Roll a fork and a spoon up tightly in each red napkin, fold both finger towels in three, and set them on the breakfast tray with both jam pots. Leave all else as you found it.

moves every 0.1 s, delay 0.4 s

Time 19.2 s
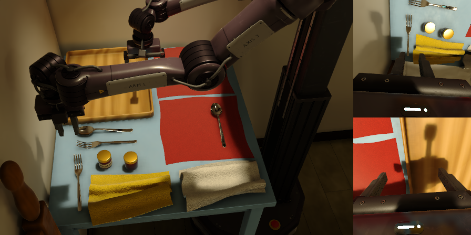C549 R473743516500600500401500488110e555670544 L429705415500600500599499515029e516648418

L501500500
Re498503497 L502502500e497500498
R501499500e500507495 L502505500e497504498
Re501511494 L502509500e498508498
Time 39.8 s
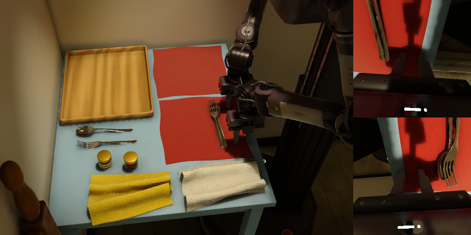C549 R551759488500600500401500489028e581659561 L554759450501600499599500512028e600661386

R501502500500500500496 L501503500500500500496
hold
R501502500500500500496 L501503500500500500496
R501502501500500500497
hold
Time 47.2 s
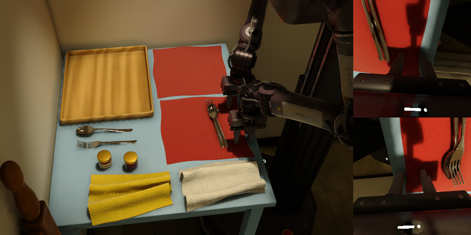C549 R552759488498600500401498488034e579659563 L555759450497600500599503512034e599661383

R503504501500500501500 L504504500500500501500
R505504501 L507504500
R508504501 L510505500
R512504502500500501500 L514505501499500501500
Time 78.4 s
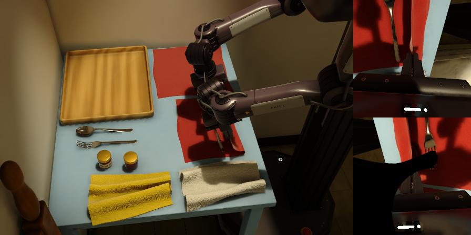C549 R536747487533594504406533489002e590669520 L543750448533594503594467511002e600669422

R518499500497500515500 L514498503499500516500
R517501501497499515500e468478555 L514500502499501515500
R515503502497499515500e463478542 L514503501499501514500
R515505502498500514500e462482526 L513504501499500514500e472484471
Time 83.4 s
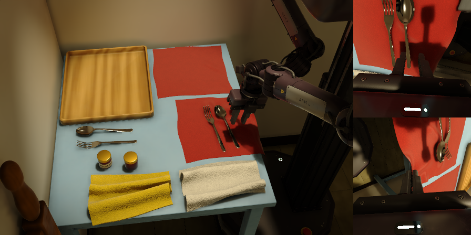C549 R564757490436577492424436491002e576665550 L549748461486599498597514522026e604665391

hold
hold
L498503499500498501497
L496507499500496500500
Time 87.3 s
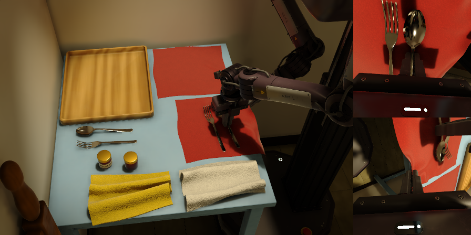C549 R564757490436577492424436491002e576665550 L543758467500600500595500532006e602669408

L485496496500501500500
L482498495500502500500
L482499495
L488502497
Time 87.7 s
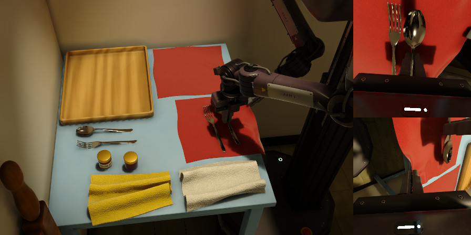C549 R564757490436577492424436491002e576665550 L543754467500600500595500532006e604669408

L494505499
L498506499
L500506499
L500504500
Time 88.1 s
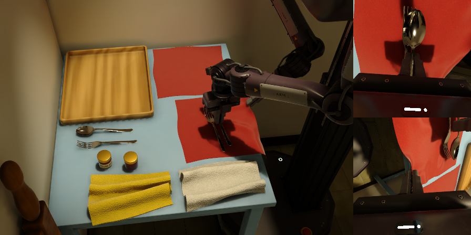C549 R564757490436577492424436491002e576665550 L535752465500600500595500530006e600669410

hold
hold
hold
L501502499
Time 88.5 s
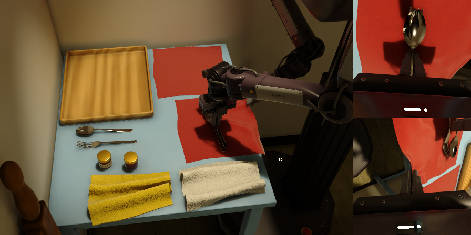C549 R564757490436577492424436491002e576665550 L533755465500600500595500530006e598669411

L501505499
L500504500
hold
hold
hold
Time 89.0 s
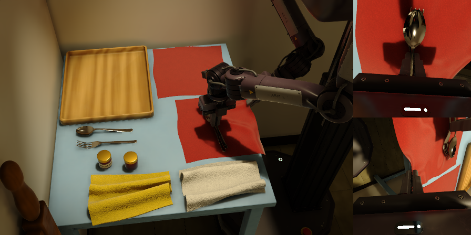C549 R564757490436577492424436491002e576665550 L533756465500600500595500530006e598669411

L501500499500501500516
hold
hold
hold
hold
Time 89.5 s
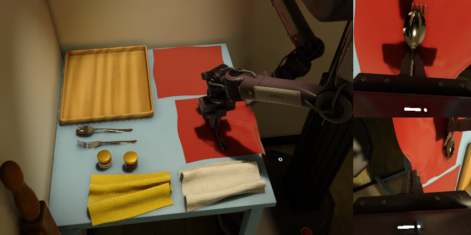C549 R564757490436577492424436491002e576665550 L533757465500600500595500530006e597669411

hold
L501499500
hold
hold
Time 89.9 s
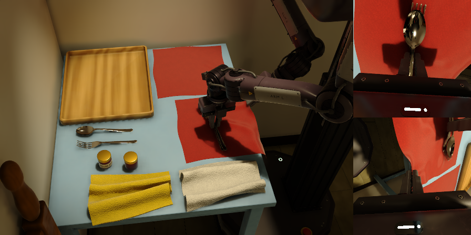C549 R564757490436577492424436491002e576665550 L533757465500600500596500529010e597669411

hold
L501504499
L502507497
hold
L501501499
hold
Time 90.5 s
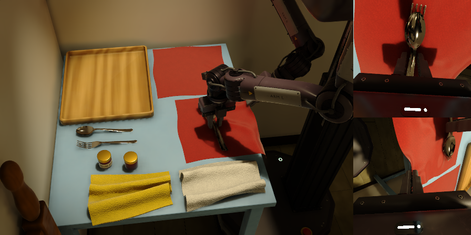C549 R564757490436577492424436491002e576665550 L533757465500600500596500529022e597669411

hold
L501500500500500500494
hold
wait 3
L501499500500500500494
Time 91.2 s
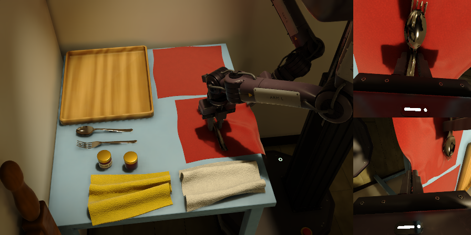C549 R564757490436577492424436491002e576665550 L533759464500600500596500529022e597669411

hold
L501499500500500500497
hold
hold
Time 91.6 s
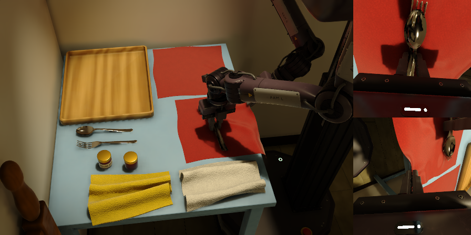C549 R564757490436577492424436491002e576665550 L533759464500600500596500529016e597669411

hold
L501500500500500501497
hold
hold
L502494499
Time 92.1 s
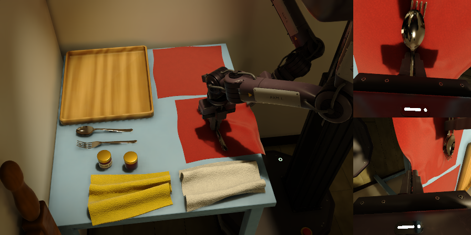C549 R564757490436577492424436491002e576665550 L533759464500600500596500529007e597669411

L503490499
L508492501500501500500
L514496502500504500500
L521498503500508500500
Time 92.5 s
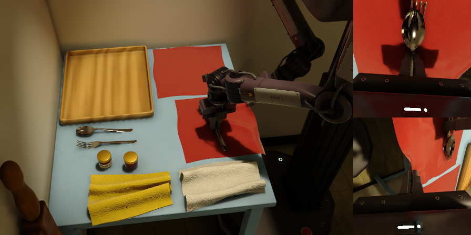C549 R564757490436577492424436491002e576665550 L533759464499600500596501529006e597669411

L526499503500510500500
L525499504500509500500
L521500503500508500500
L514502502
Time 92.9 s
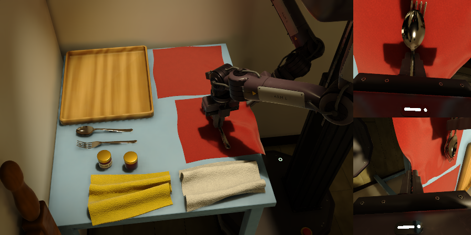C549 R564757490436577492424436491002e576665550 L535756464500600500596500528006e600669409

L508504501500502500500
L504506501
L502506500
hold
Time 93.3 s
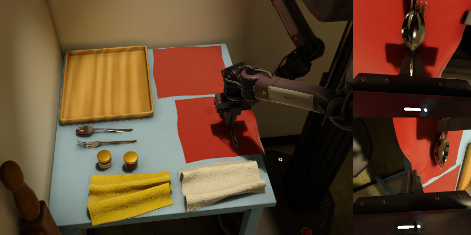C549 R564757490436577492424436491002e576665550 L546756466499600500599501513006e603669404

hold
hold
L501500500500500500516
hold
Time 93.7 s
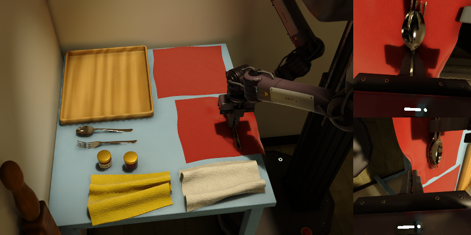C549 R564757490436577492424436491002e576665550 L548759466500600500599501512006e603668404

hold
hold
hold
hold
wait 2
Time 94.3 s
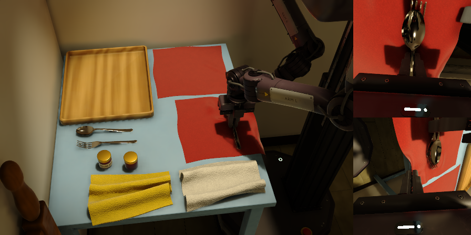C549 R564757490436577492424436491002e576665550 L548759466500600500599500512008e603668404

L502491499
L502483498
L504484497
L505488495500500502504
L509493491499500506500
L515498487499500511509
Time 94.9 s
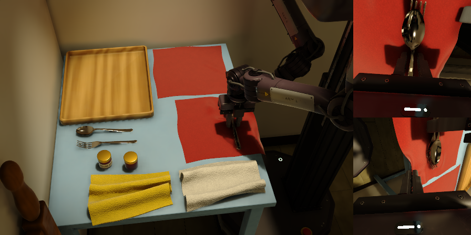C549 R564757490436577492424436491002e576665550 L548758466500600500599500512022e603668404

L519500484499500515500
L522500483498500517511e479485462
L523500484498500517500e478489477
L523501486498500517500e478495492
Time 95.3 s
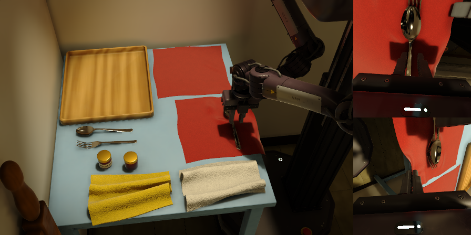C549 R564757490436577492424436491002e576665550 L551752464496600499599505511022e606667398

L521503488498500518500e481501506
R501500501 L520505491497500518500e487507519
L519508493497499518500
L518510495498499517500
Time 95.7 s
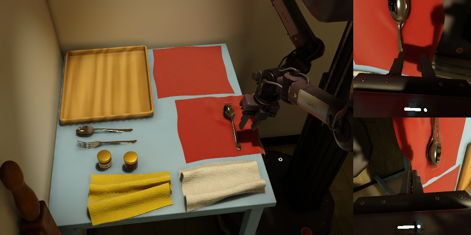C549 R564757489436577492424436491002e576665550 L560752457472596497595528511033e597661382

L515511497498500516500e521512528
L512512498498500513500
L508511499499500509500
L502510499499500506500e505504516
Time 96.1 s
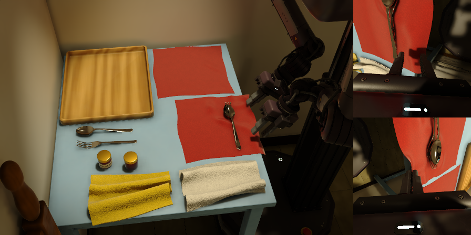C549 R564757490436577492424436491002e576665550 L567754453451587494586550510033e592663388

L498508499499500504500e502502511
L497506500e504501505
hold
hold
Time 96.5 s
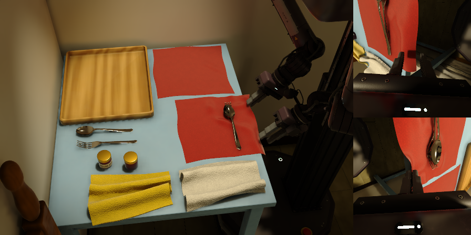C549 R565757490436577492424436491002e576665550 L573759452433574492574567509033e600667399

L501500500
hold
hold
hold
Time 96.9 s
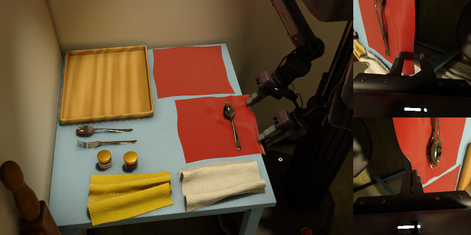C549 R564757490436577492424436491002e576665550 L572762451430570492570571508033e601668402

L498500500500500500503
L496500499500500500505e502499498
L493500499
L492500499
L490500498
L490500498
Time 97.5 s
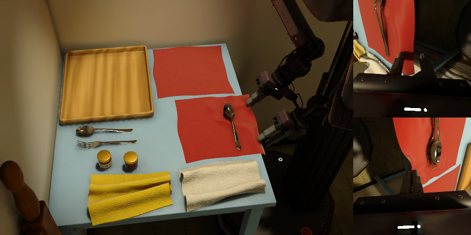C549 R564757490436577492424436491002e576665550 L572762451430571492570571508033e601668402

L493499499
L497497500
L500494500
L501491499
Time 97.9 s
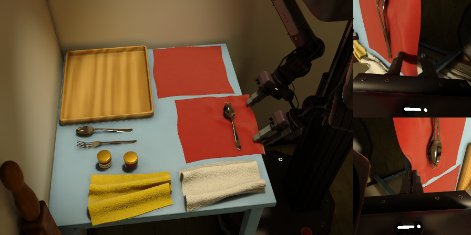C549 R564757490436577492424436491002e576665550 L568763451430571492570571508038e600668401

L501491500
L500492500
hold
hold
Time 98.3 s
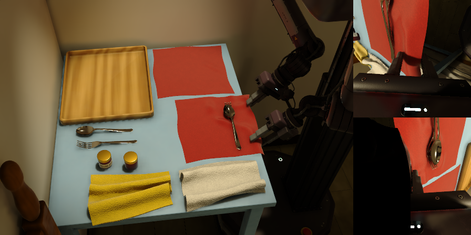C549 R564757490436577492424436491002e576665550 L566761451430571492570571508038e599667399

hold
L501499501500500500494
hold
L501500500
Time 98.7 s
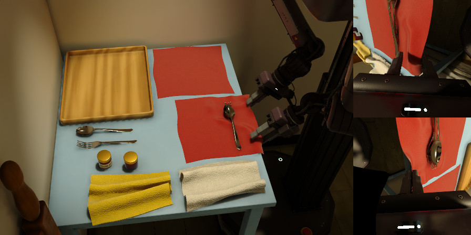C549 R564757490436577492424436491002e576665550 L566758450430571492570571508038e598667398

hold
L501500500500500500494
hold
L500499500500500500494
